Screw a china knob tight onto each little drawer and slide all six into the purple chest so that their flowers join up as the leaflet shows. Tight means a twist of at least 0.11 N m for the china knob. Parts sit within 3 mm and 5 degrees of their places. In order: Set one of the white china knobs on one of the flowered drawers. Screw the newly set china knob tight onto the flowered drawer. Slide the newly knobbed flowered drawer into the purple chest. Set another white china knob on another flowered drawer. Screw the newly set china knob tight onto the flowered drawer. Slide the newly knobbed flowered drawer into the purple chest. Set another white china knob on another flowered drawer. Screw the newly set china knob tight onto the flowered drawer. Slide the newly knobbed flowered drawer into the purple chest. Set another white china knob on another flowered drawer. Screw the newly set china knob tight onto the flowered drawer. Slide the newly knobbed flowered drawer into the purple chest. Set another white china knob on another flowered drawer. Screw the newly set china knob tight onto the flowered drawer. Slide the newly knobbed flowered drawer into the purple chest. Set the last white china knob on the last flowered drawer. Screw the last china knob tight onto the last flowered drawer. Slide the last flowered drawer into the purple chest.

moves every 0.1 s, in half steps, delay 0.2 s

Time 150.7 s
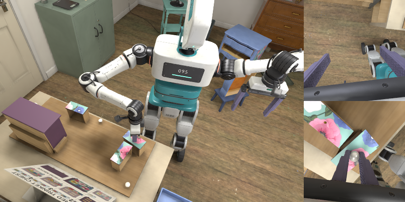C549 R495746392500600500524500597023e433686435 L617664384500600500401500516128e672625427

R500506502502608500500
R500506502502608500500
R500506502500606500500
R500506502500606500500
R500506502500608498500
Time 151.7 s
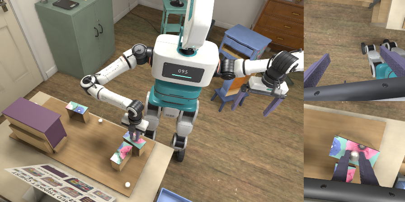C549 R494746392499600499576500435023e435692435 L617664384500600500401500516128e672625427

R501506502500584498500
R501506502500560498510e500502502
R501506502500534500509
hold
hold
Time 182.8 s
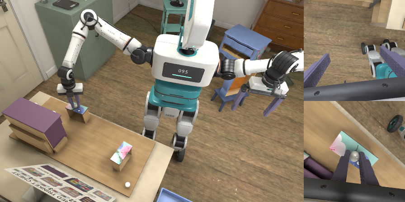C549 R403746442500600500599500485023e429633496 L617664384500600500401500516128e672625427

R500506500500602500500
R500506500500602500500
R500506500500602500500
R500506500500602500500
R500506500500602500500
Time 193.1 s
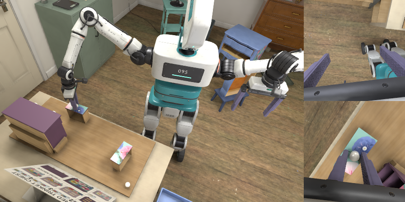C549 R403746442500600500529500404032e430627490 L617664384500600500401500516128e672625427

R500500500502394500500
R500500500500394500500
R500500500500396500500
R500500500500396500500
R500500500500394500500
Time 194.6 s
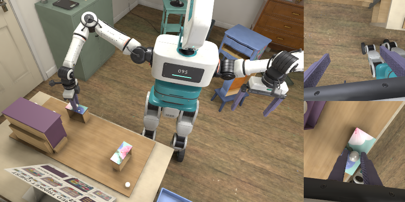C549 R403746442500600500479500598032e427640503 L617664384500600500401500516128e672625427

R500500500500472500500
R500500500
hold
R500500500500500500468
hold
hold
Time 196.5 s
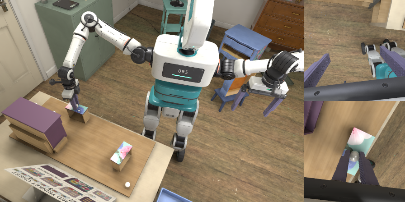C549 R403746442500600500536500593023e427639501 L617664384500600500401500516128e672625427

R500506500500600500500
R500506500500600500500
R500506500500602500500
R500506500500602500500
R500506500500602500500
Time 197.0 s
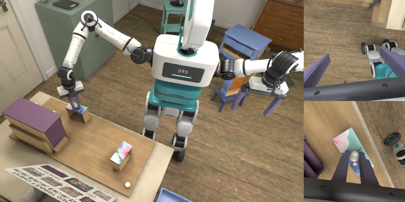C549 R403746442500600500597500523023e428636499 L617664384500600500401500516128e672625427

R500506500500602500500
R500506500500600500500
R500506500500600500500
R502506500500602500500
R502506500500602500500
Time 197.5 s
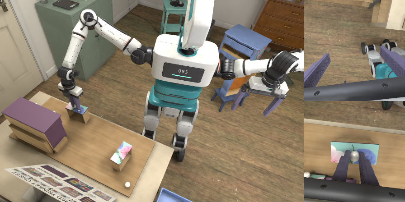C549 R403746442500600500575500433023e429632495 L617664384500600500401500516128e672625427

R502506500500602500500
R502506500500602500500
R502506500500600500500
R502506500500600500500
R502506500500602500500
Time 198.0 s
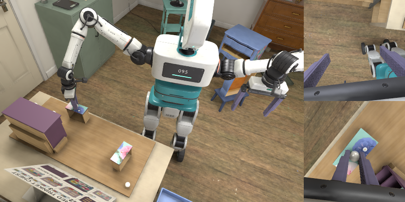C549 R403746442500600500488500401023e431626488 L617664384500600500401500516128e672625427

R500506500500602500500
R500506500500602500500
R500506500500602500500
R500506500500600500500e511486462
R500506500500598500500
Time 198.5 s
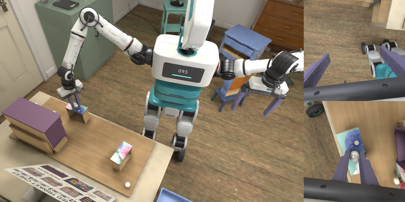C549 R403746442500600500416500446023e434620478 L617664384500600500401500516128e672625427

R500506500500580500500
R500506500500558500510
R500506500500532500509
hold
hold
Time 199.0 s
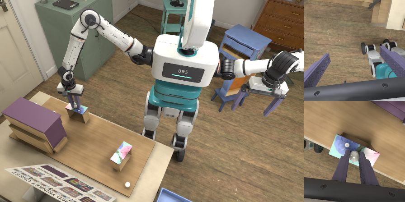C549 R403746442500600500401500517027e437618471 L617664384500600500401500516128e672625427

R500500500500496500500
R502498500500472500500
R500498500500444500500
R500500500500420500500e487512538
R500498500500402500500
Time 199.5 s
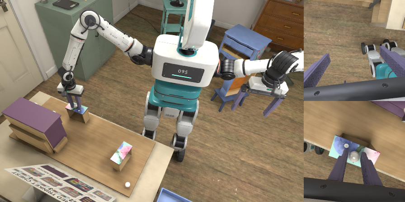C549 R404747442500600500400500495032e436619473 L617664384500600500401500516128e672625427

R500498500500396500500
R500498500500394500500
R500500500500394500500
R500500500500394502500
R500500500500394502500
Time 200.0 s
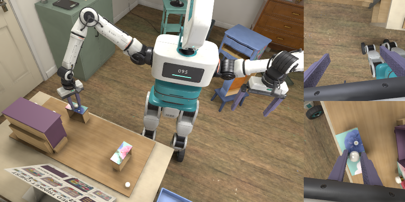C549 R403746442501600500449500414032e432624485 L617664384500600500401500516128e672625427

R500500500500394500500
R500500500500394500500
R500500500500394500500
R500500500500394500500
R500500500500396500500
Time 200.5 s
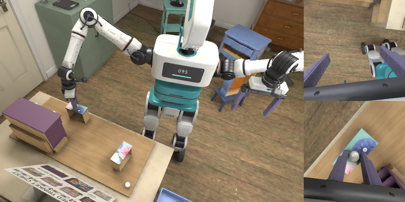C549 R403746442500600500548500412032e430630493 L617664384500600500401500516128e672625427

R500500502500394500500
R500500500500394500500
R500500500500394500500
R500500500502394500500
R500500500500394500500
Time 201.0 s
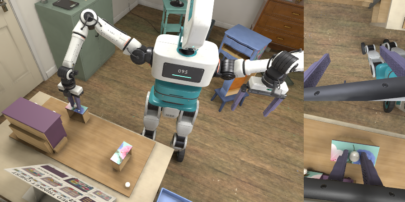C549 R403746442500600500599500484032e428635498 L617664384500600500401500516128e672625427

R500502500500394500500
R500500500500394500500
R500500500500394500500
R500500500500394500500
R500500500500394500500
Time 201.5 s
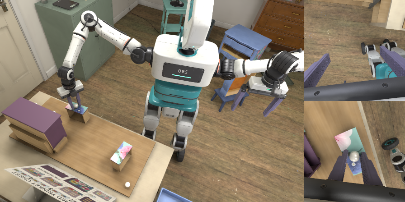C549 R403746442500600500565500576032e428639501 L617664384500600500401500516128e672625427

R500500500500392500500
R500500500502398500500
R500500500502420500500
R500500500500444500500
R500500500500470500500
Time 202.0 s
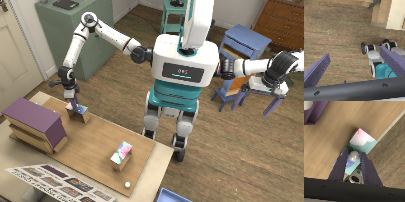C549 R403746442500600500472500596032e427641503 L617664384500600500401500516128e672625427

R500500500
hold
R500500500500500500468
hold
hold
hold
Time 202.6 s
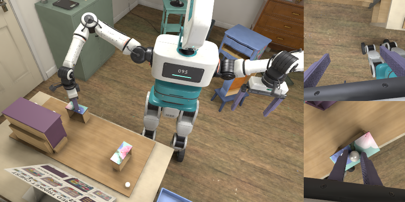C549 R403746442500600500454500589032e427642503 L617664384500600500401500516128e672625427

hold
hold
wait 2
R500506500500516500500
R500512500500536500500
R500512500500566500500
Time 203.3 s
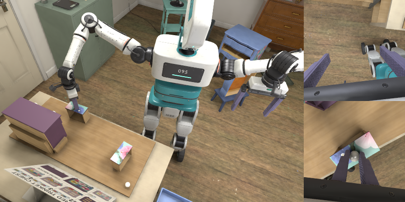C549 R403746442500600500462500593023e427641503 L617664384500600500401500516128e672625427

R500512500500590500500
R500512500500602500500e499500496
R500512500500604500500
R500512500500604500500
R500512502500604500500
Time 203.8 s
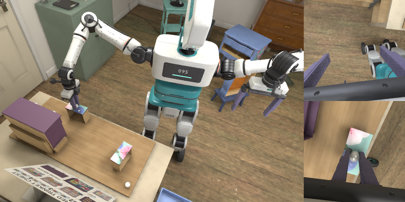C549 R403746442500600500538500592023e427640502 L617665384500600500401500516128e672625427

R500512502500604500500
R500512500500604500500
R500512500500604500500
R500512502498604500500
R500512502500606500500
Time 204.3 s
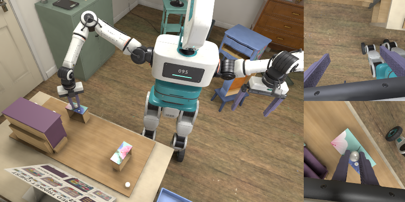C549 R403746442500600500600500509023e428637499 L617664384500600500401500516128e672625427

R500512502500602500500
R500512502500584500500
R501512502500560500500
R504512501500534498500
R502512500
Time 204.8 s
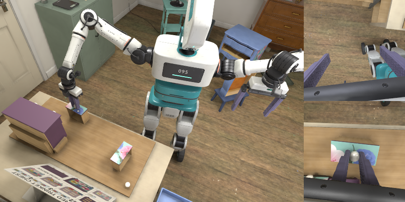C549 R403746442499600499580500440023e429633496 L617664384500600500401500516128e672625427

hold
hold
R501492502
R501468502
R500436500
R504418499e525470524
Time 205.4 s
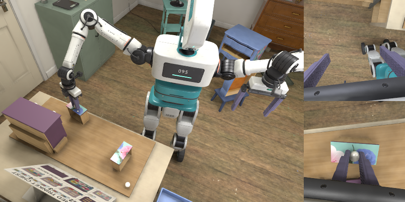C549 R403745442500600500578500438023e430631497 L617664384500600500401500516128e672625427

R513418499e526472522
R522434495e525472516
R539472493501500496500e513484507
R554510490498498489500
R569540487488496464500
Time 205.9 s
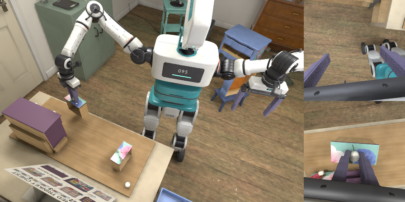C549 R407726441500600500578500437023e436624502 L617664384500600500401500516128e672625427

R578554483473496438500
R574548481462496427500
R564534480453496427500
R558526479446494434500
R554524480438494440500
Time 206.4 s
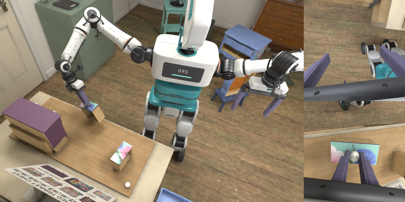C549 R428737437553581475564443449023e428643507 L617664384500600500401500516128e672625427

R546526486432500455500
R530530493429510471500
R501526506432520490500
R470520515438532508500
R450512521445544524500e493522470
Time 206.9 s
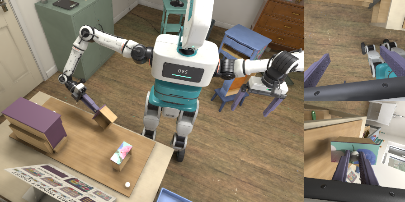C549 R437744434572527436535407500023e422663501 L617664384500600500401500516128e672625427

R439502525449552533500e492518463
R435498524456558539500e493524470
R431496521463562543500e494532472
R433498523472566547500
R432498527482570551500
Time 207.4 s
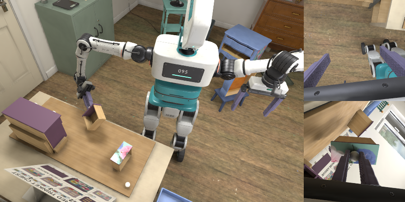C549 R422746440531507405564425515023e419670493 L617664384500600500401500516128e672625427

R431502529494570552500e502526492
R435504530505564550500e502520499
R452506520509544539500e502514499
R469510509509520525500e502510499
R475514502508510518500
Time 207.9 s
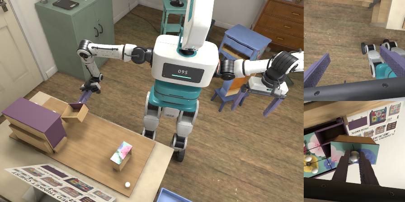C549 R404746448468499405589464471023e419676490 L617664384500600500401500516128e671625427

R477514503510510519500
R477512503508510518500
R478520499508506516500e500524475
R477536482507500514500e501538459
R479542468505498514500e504544464
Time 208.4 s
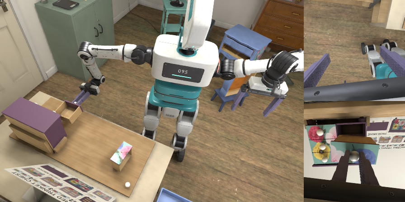C549 R397751449458500409590485458023e419679488 L617664384500600500401500516128e672625427

R486538474e507536481
R492530484502500500500e505524495
R495520486
R496514491
R497506495
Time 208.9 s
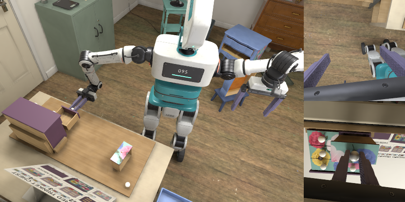C549 R393760443459500409591492460023e421688483 L617664384500600500401500516128e672625427

hold
hold
R499498498495502503500
R499496496493502504500
R499498496493500504500e505514503
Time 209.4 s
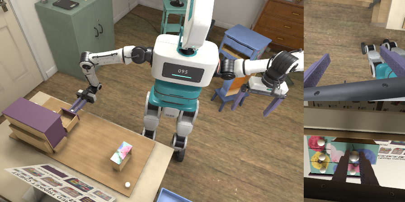C549 R393761442459499409591492459023e421689482 L617664384500600500401500516128e672625427

R499498496495500505500
R497500495
R496500491
R496498489e498496508
R496498489e498496508
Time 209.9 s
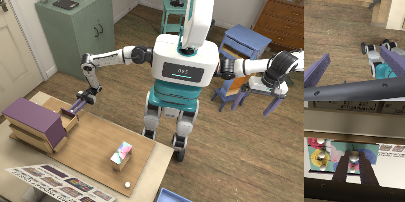C549 R392761441459495409591493459023e422692482 L617664384500600500401500516128e672625427

R494500490e499498504
R495498488
R493498486
R493498484
R496500491
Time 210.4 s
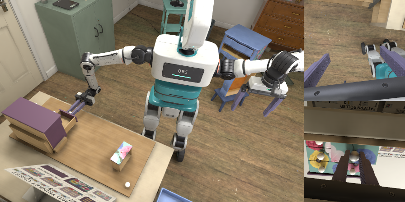C549 R391761437459495409591493459023e421690483 L617664384500600500401500516128e672625427

hold
hold
hold
R495500488500500500500
R490500473502500499500
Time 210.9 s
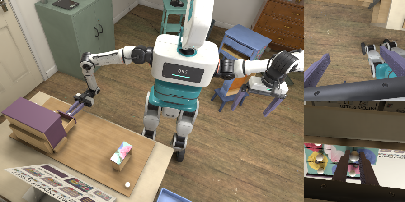C549 R390761435459495409591493459023e421690483 L617664384500600500401500516128e672625427

R483498459505498497500e494480490
R477498449507498497500e494478490
R476500447505498497500
R479502450
R483502459502500499500
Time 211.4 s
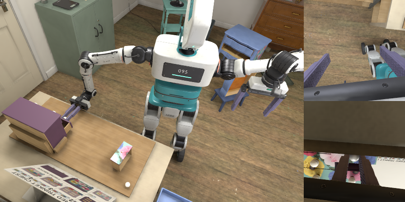C549 R384761423460499408591493460023e420687481 L617664384500600500401500516128e672625427

R485502466
R489502475
R492500482
R496500489
R499500496500500500519
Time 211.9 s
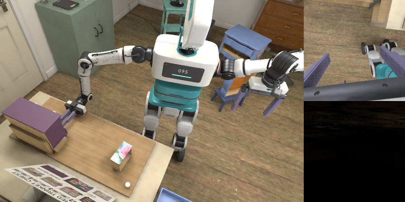C549 R381761415460500409591493460023e420687480 L617664384500600500401500516128e672625427

R499500496
hold
hold
hold
hold
hold
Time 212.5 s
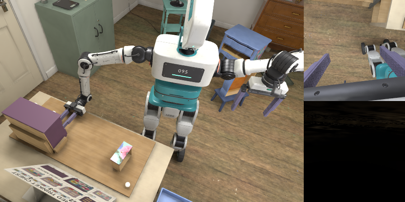C549 R381761415460500409591493460042e420687479 L617664384500600500401500516128e672625427

hold
R504498511
R509496523
R513490532
R516478537499502496500e494474515
R520448548495506488500
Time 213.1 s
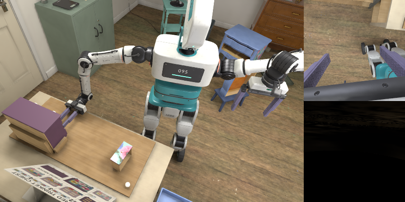C549 R383759420459500409591492459042e420685481 L617664384500600500401500516128e672625427

R526420557488510481500
R537398546482502479500
R550388522479488483500
R571392496478470489500e512430538
R590400474477454494500
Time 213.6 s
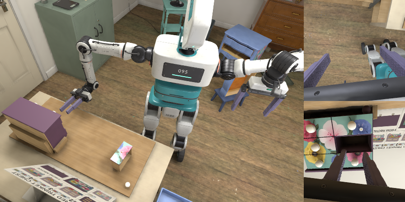C549 R394734431460495408588472463042e420665496 L617664384500600500401500516128e672625427

R605412457481436502500
R615422447484424508500
R619438440484416517500
R618448435484412523500
R615460431485412527500
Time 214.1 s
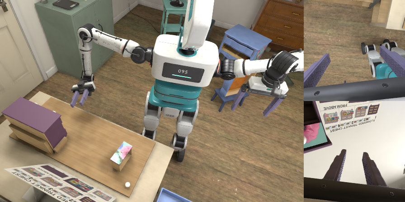C549 R424713417525480405593477529042e422655499 L617664384500600500401500516128e672625427

R610468427487416530500
R602478425491420531500
R595486422492428535500
R588492416485442546500
R582498413475456556500
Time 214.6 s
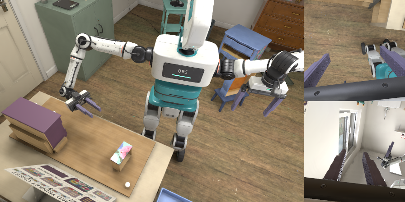C549 R453706396587490452548507587042e419669488 L617664384500600500401500516128e672625427

R577502409465464562500
R573508406460468565500e509524401
R569516407465466568500
R565524408476464575500
R558538409489470582500
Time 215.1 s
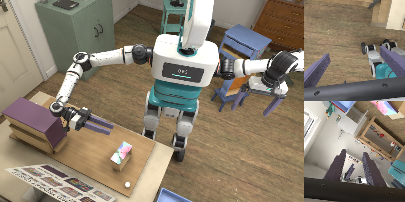C549 R472707373593530480503548588042e421679461 L617664384500600500401500516128e672625427

R553550408496476587500
R546566410497486590500
R539580415498496588500e577452393
R530596427500504578500e584466407
R521608439501508566500
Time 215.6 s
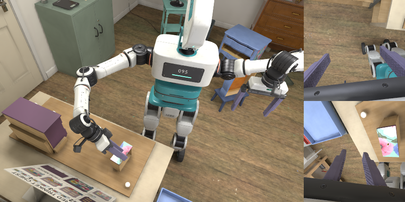C549 R486722348545589494450531581042e438669425 L617664384500600500401500516128e672625427

R514618458505510550500
R507620477508510537500
R502608490509510523500
R498588500507510512500
R497568505504508507500
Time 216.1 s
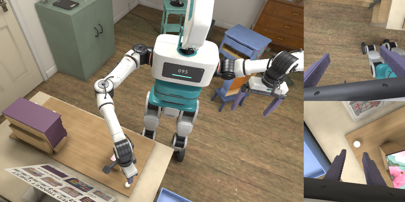C549 R490750337503600497449504586042e461673408 L617664384500600500401500516128e672625427

R499552504
R500536502502500500500
R500526502
R500520500
R500520502
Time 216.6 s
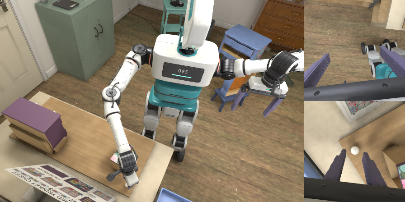C549 R490764337500600500452500587042e466680407 L617664384500600500401500516128e672625427

hold
hold
hold
R496516499
R494532499
